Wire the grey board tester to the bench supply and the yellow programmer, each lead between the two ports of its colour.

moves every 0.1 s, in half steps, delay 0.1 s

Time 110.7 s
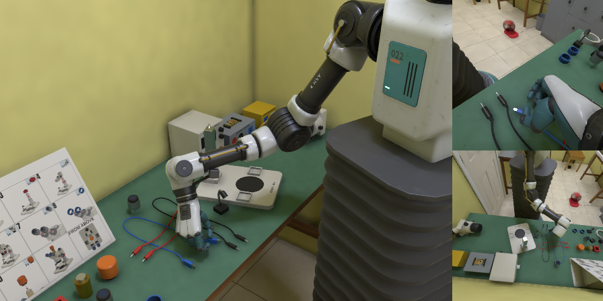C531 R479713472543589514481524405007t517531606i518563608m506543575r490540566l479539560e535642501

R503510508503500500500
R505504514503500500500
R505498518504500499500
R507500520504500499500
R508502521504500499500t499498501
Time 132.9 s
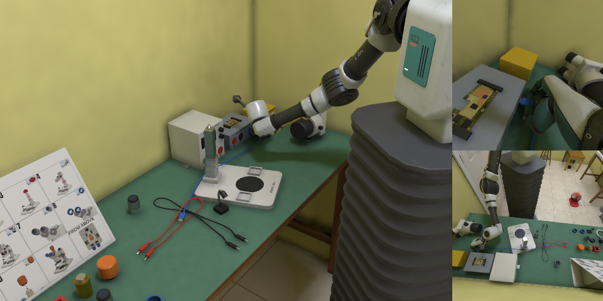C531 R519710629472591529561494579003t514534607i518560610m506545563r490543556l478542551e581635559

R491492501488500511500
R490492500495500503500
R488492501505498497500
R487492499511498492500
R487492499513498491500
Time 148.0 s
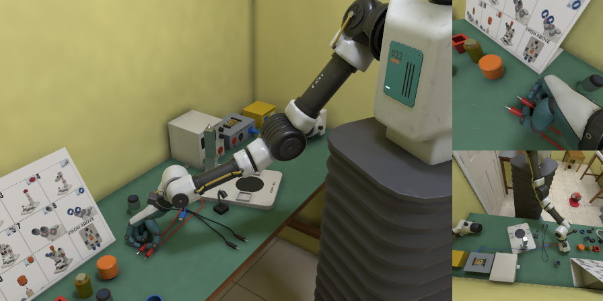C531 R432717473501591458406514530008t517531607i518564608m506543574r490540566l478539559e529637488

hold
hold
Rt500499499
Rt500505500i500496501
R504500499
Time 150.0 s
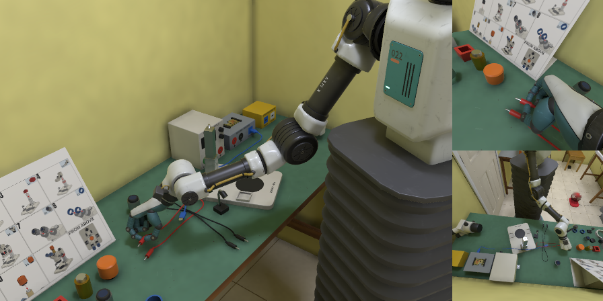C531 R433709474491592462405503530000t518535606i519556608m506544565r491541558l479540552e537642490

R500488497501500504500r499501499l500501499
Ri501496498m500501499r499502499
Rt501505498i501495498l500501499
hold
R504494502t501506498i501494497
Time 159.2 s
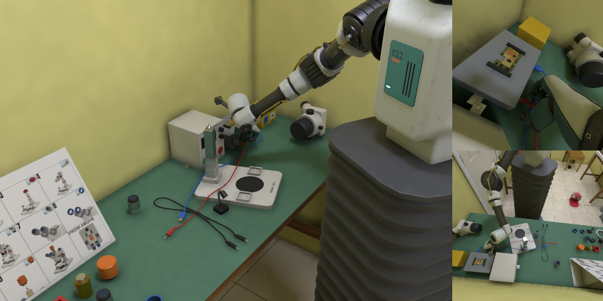C531 R503711606474597498560517578000t519535606i519556608m506545563r490543555l478542551e563617555

R500496500500502500500t503521487i505481485r500500501
R495494503500504500500t504527481i507476479
R490494507499508498500t504528480i507475478
R489494508499512498500t504528479i507475477
R489494508499514498500i507474477
R489492508499512498500
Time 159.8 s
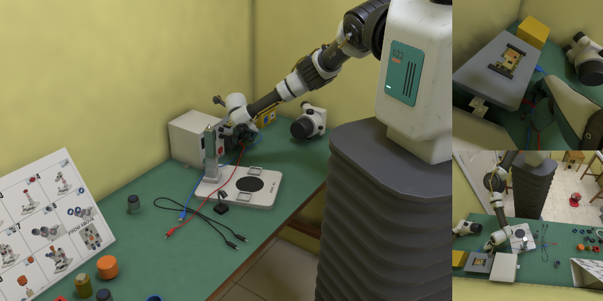C531 R502711607475597499565518574000t518536606i519556608m506545563r490543556l478542551e559620552

R489492508499512498500
R487492509500510497500
R487492509502508499500
R487492509
R487492509
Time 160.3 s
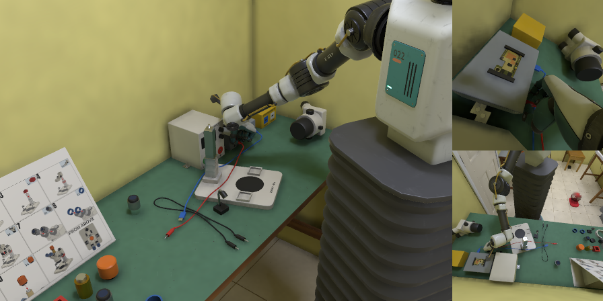C531 R501711608477597500571517568000t515537606i518556609m506545563r490543556l478542551e554622548

R487492509
R487492509500500500500
R487492509
hold
hold
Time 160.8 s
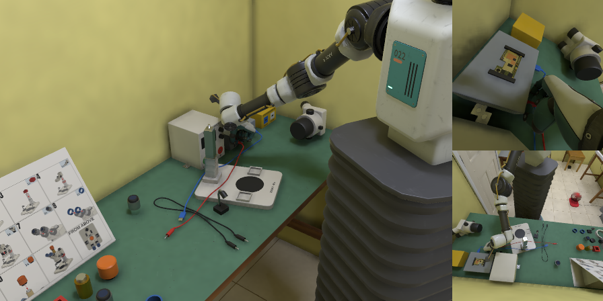C531 R501711608477597500572517567000t513537605i518556609m506545563r490543556l478542551e552622547

hold
hold
R497496502501494502500
R497494502502486503500
R500492500502482503500
R503494498502482503500
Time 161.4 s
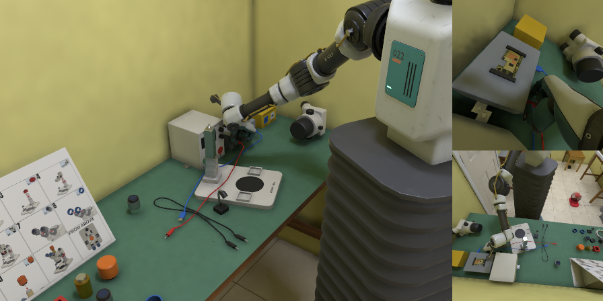C531 R501711608476597499567517572000t514537606i518556608m506545563r490543556l478542551e556621550

R504494495502486503500
R504494495501490502500
Rt506527479i507474477r500500499
hold
Rt505524483i506476481
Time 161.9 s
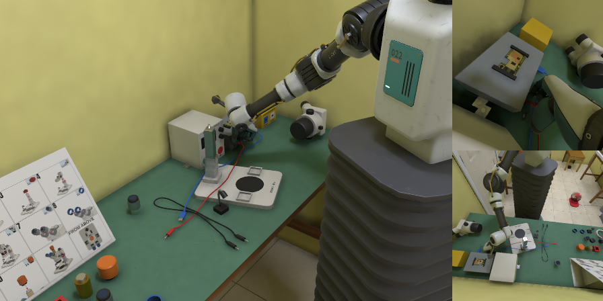C531 R501711608475597498561517577000t516537606i518556609m506545563r490543556l478542551e560619553

Rt504520487i505479485m500501499r500501499l500501499
Ri505480485
Rt504522484i505478482
Rt504525481i506476479m500499501r500499500l500499501
Rt505527479i507474477
Rt502515491i503485490m500500501
Rt500499500i500499500m500501499r500501500l500501499
Rt500498500i500502500
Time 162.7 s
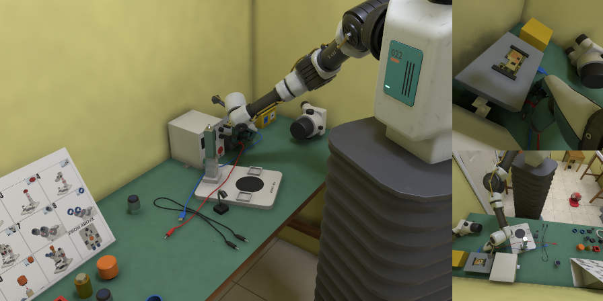C531 R501711608475597498561517577000t516537606i519556609m506545563r490543555l477542551e560619553

Rt500496500i499504500
Rt500496500i500504500
Ri500504500m500500501l501500501
Rt501500500i500502499m500499504r500499502l500500502
Rm500499506r500497505l501498504
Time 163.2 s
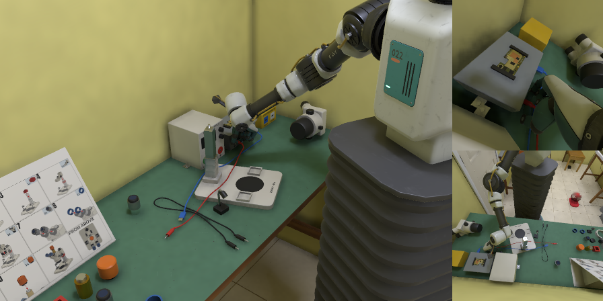C531 R502711608475597498561517577007t516531606i518561609m506546562r490544555l477543550e561619553

R500490497m500500506r500497507l501498504
R503480498i500499500m500500506r500499503l501497506
R509462499m500499505r500498503l500499503
R518442497m500499504r500499503l500500503
R521438495m500499503r500500504l500500502
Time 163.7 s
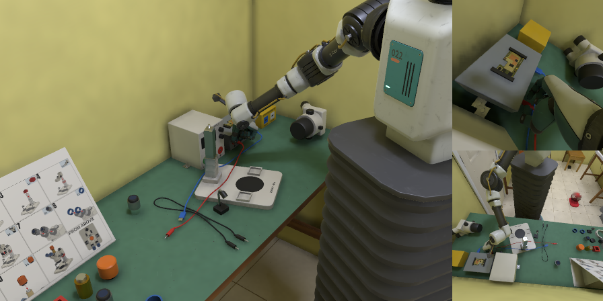C531 R502708608474597499561517577006t517532606i518561608m506544571r490541562l478540557e562615556

R517450493r500500502
R510470493r500500502
Rl501500501
hold
hold
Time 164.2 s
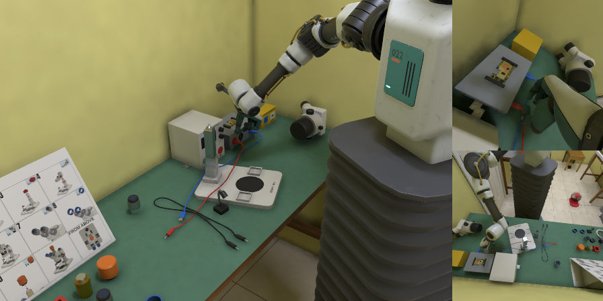C531 R505699607474597499561517577005t517532606i518561608m506543574r490540566l478540559e562596566

hold
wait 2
R503494498
R503492498
hold
hold
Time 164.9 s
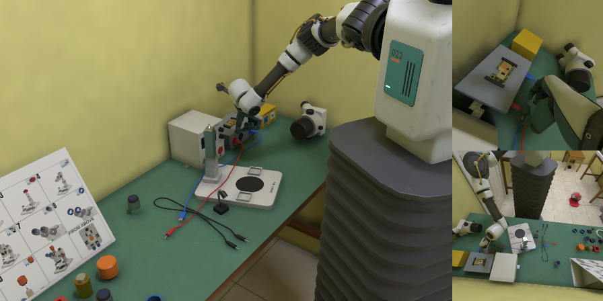C531 R506698607475597498561517577005t517532606i518561608m506543574r490540566l479540559e562595566

hold
R498490487502498496500t500498500i499502499
R492484471503494490500
R482470449503488483500i500502500
R470456430504484475500
R458440419506478471500
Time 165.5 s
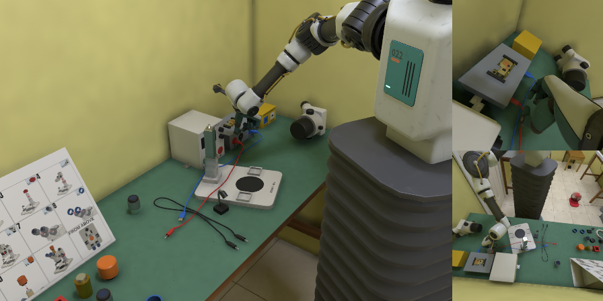C531 R504695601483598499558511581008t517531606i518563608m506543574r490540566l479540559e559594566

R447430418506474474500
R434424427503472480500
R423426436501470487500
R415436445497466495500
R410448448494462502500
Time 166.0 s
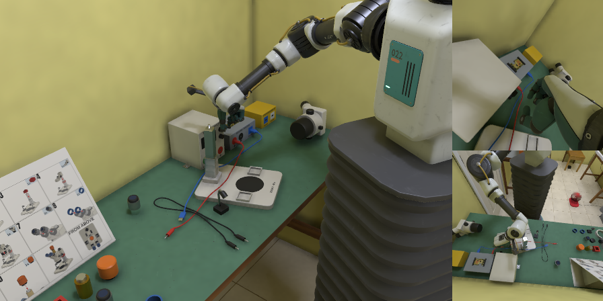C531 R489679583500600501538499592008t517531606i518563608m506543574r490540566l479540559e554600563

R412462452492460506500
R419476452489460508500
R428488450490460510500
R432496448490460510500
R438502443491460511500
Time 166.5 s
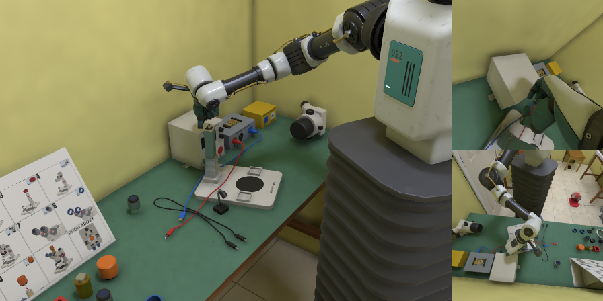C531 R470672571497600493508507599008t517531606i518563608m506543574r490540566l479540559e550609556

R443504440491462511500
R447506435491460511500
R448508429491460511500
R451510424492460510500
R452510419492460510500
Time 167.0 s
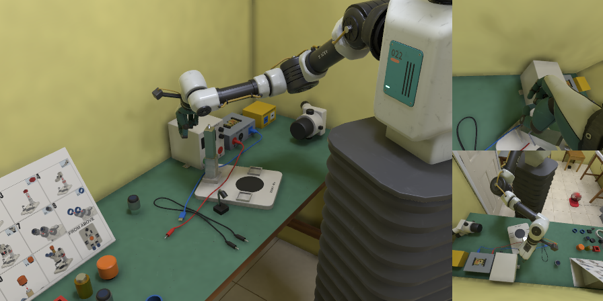C531 R455674556493598483473515595008t517531606i518563608m506543574r490540566l479540559e547620547

R453510413492460510500
R455510412492462510500
R457510411494462509500
R456510406495460511500
R458508405496460512500
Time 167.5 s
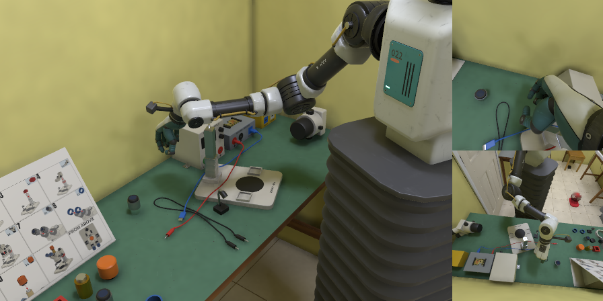C531 R442677531493596473438517577008t517531606i518563608m506543574r490540566l479540559e542632530

R460510401495460513500
R463508402498462514500
R464508403499462516500
R468506405500464514500
R473506416500468514500
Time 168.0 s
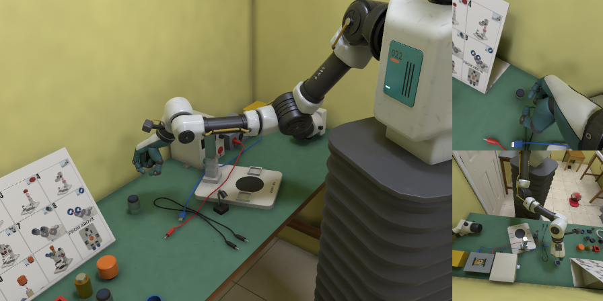C531 R432680507492594468414510550008t517531606i518563608m506543574r490540566l479540559e538638514

R482504437501476512500
R488500459501484509500
R496498481
hold
hold
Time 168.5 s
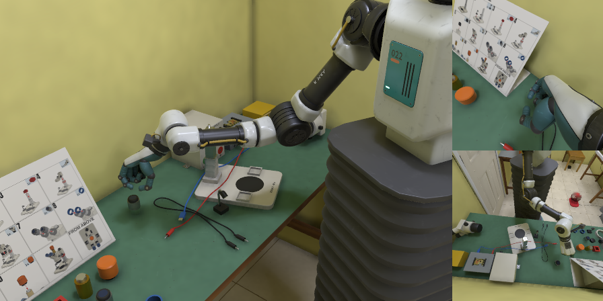C531 R428682495490594468407503536008t517531606i518563608m506543574r490540566l479540559e536639508

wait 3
R503498500
hold
R503498500
hold
hold
B498499500
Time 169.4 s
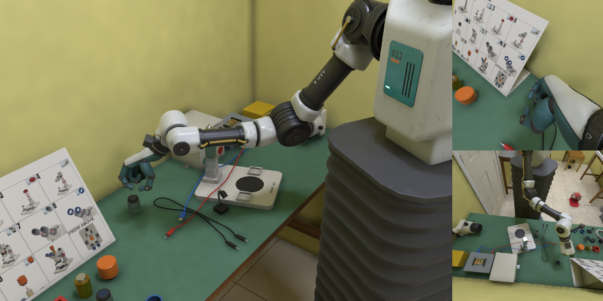C531 R428682495490594468407503537008t517531606i518563608m506543574r490540566l479540559e537639508

B491495499
B481489498
B472484498
B466481497
B463479497
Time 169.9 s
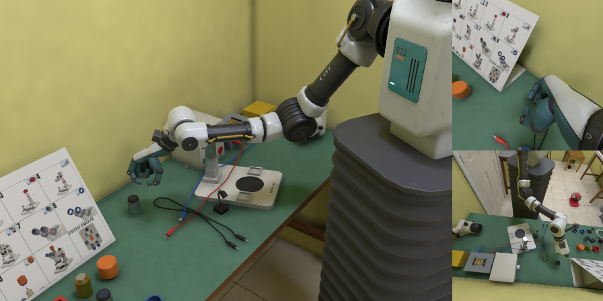C531 R434682504490594468407503537008t517531606i518563608m506543574r490540566l479540559e542639516

B463479497
B466481497
B473484497
B481489498
B491495499
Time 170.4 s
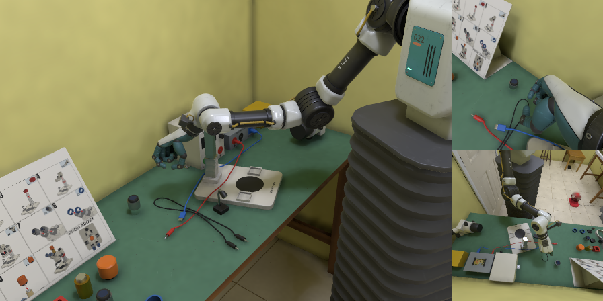C531 R449681523489594467408503538008t517531606i518563608m506543574r490540566l479540559e558639534

hold
hold
hold
hold
hold
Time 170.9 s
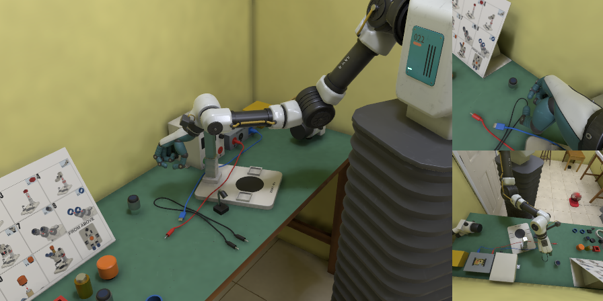C531 R449682522490594468408503538008t517531606i518563608m506543574r490540566l479540559e558639534

hold
hold
hold
R504508492500498500500
R508522487497494500500
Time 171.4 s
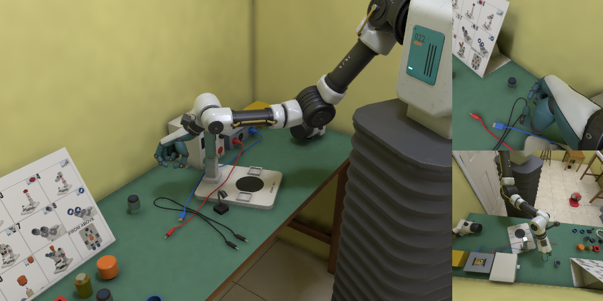C531 R449682523490594468408503538008t517531606i518563608m506543574r490540566l479540559e558639534

R516548477496488498500
R521568471493482497500
R527580466493480497500
R529578468494480499500
R522560475494486499500
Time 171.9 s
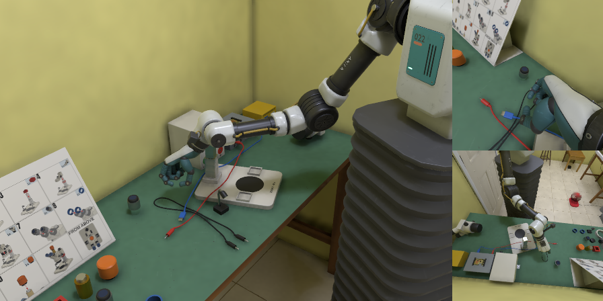C531 R455699516497593462403507524008t517531606i518563608m506543574r490540566l479540559e560641530

R514536485497490500500
R507514493
R505502497
hold
hold
hold
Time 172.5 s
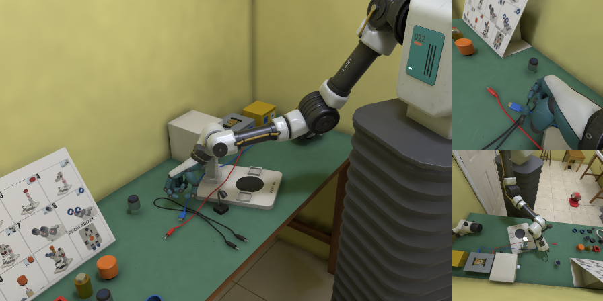C531 R456705514499592461402507520008t517531606i518563608m506543574r490540566l479540559e560641529

R501506494t500496500i499504500
R501516487
R501530480
R498538477
R499540478500498500500
R498534484
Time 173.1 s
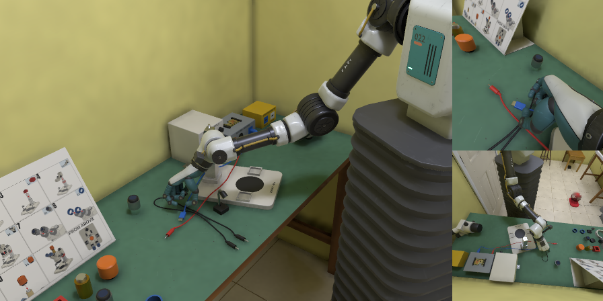C531 R456712510499592461402507519014t517527606i517567608m506543574r490540566l479540559e556640523

R501526492
R502516496
hold
R503500500
hold
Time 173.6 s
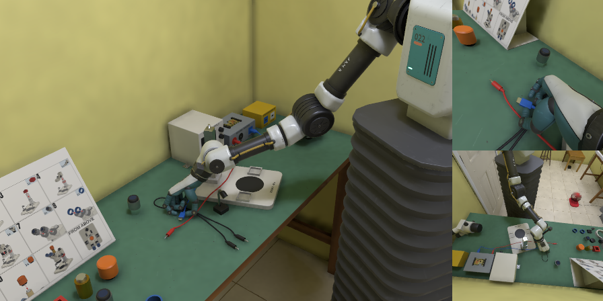C531 R456717508499592461402507519013t517527606i517567607m506543574r490540566l479540559e554639521

hold
Rt500505500i500496500
hold
R504500499500500500500i500496500
Ri500496501
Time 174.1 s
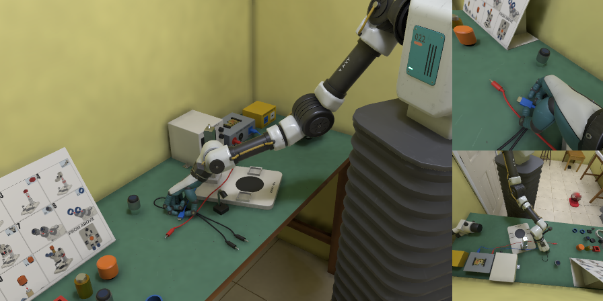C531 R455717509499592461402507519008t517530606i518564607m506543574r490540566l479540559e554639521

Rt500502500i500496501
Rt500502500i500495500
Rt500500499i500498499
Rt501505497i501494497m500500498r500500498l500500498
Rt501509496i502490495m500500497r500500497
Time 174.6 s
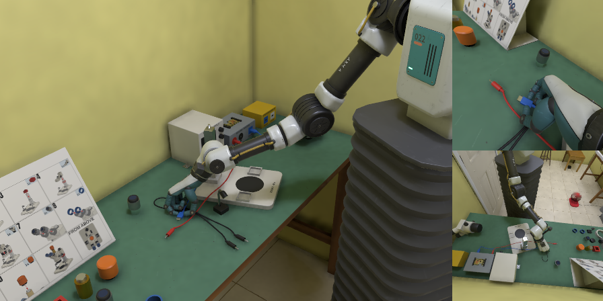C531 R455717509499592461402506519006t517531606i518561608m506543574r490540566l479540559e554639521

R504500499t501510496m500500497r500500497l500500497
Rm500500497r500500497
Ri502490495m500500497r500500497l501501498
R503498498m500500497r500500497l501501498
R503490498500500500500m500500497r500500497l500501498
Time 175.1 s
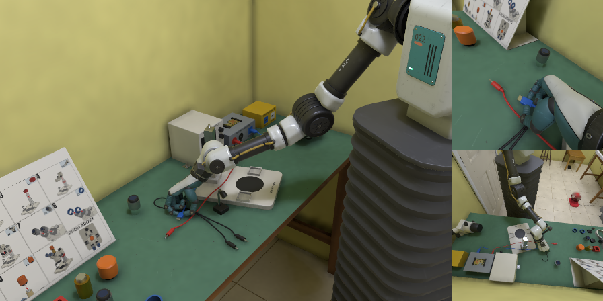C531 R455717509499592461402506519004t518533606i519561608m506544569r490540561l479540555e554639521

R503480498501500502500
R503460498502500506500t501508497i501491496m500500497r500501497l500500498
R504448499501500509500t500505498i500494497m500500497l500501498
R504452499501500509500t500503499i500495498
R503464500500500507500m500501498r499501499l500501498
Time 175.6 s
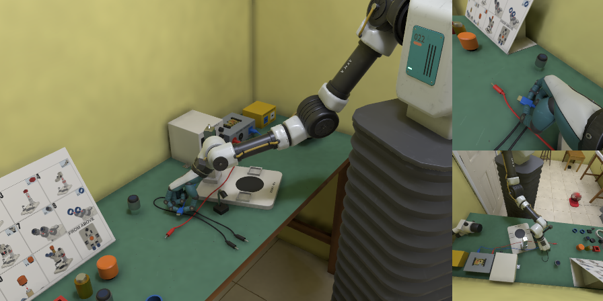C531 R456710508495592462402502519004t518533606i518561608m506544564r491541557l478541552e560642524

R503480498t500504498l500500499
Rr499501499
hold
R502498499
hold
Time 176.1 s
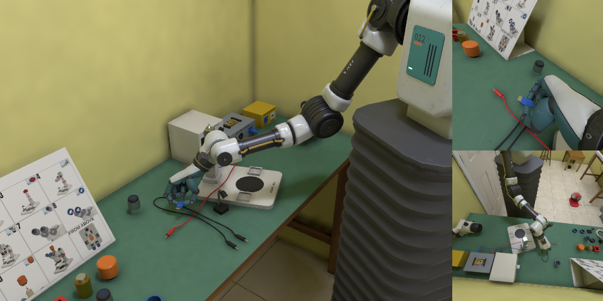C531 R456707508493592461402500519005t518533606i518561608m506545563r490542556l478542551e562643525

R500490503500502500500t501507497i502492496m500500501r500501500
R498480511499504498500t501510495i502488493
R494462523497510492500
R492440540494518487500t501511495
R489420554493524483500m500500499
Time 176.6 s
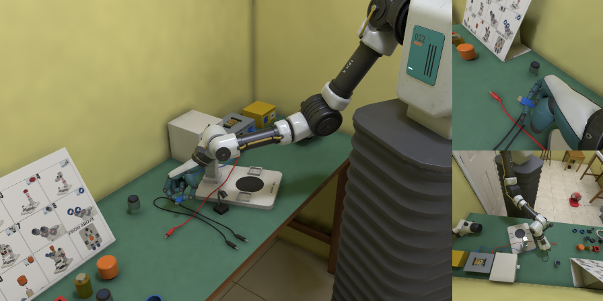C531 R454700513494591460403505526005t518533606i518561608m506545564r490542556l478542551e561642529

R490410563492528481500
R496404567492530481500
R501404568495532482500r500501499
R510406569496532481500
R515408570497532482500t501514494i503485492
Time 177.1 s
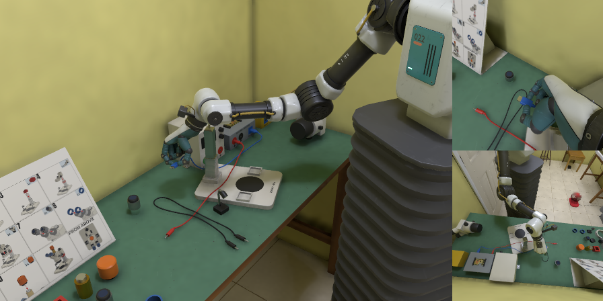C531 R453680528497590456414520547005t518533606i518561608m506545563r490543556l478542551e558637540

R525412573498532484500t501516492i503483490
R534420576498532484500t502518490i504481488
R542426581500534486500t502521488i503480486
R548434586501536484500t504522486i503478484
R553446585501536484500t504523486i504477483
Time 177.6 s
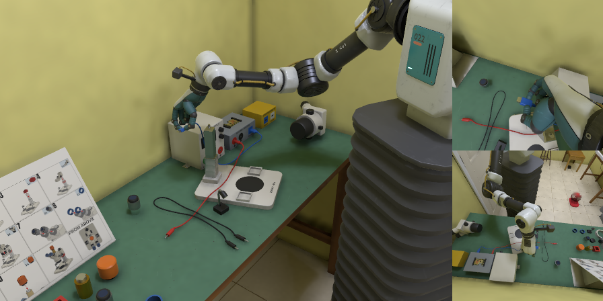C531 R462659550496590456438532571004t516533606i519560609m506545563r490543556l478542551e560623564

R553460582503534483500
R556476576506534484500t504524485
R556494569507534483500
R555510561509534481500t503520488i504480486m500501499
R557522557509534479500t503516491i504483489
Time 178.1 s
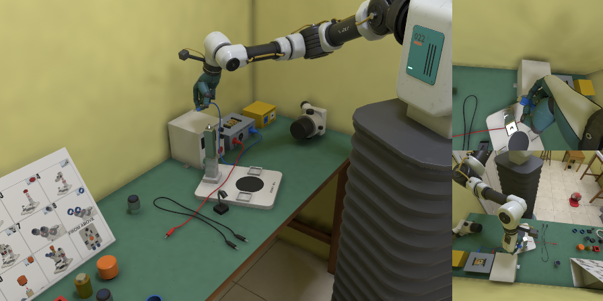C531 R474655568496592461464535586004t517533606i518560609m506545563r490543556l478542551e565605581

R560532553509532479500t503514492i503485490l500500499
R561536552511532480500t502511494i503488492
R566538552512532479500
R566536552512532479500m500500501
R567536550511534480500i501488493l501500501
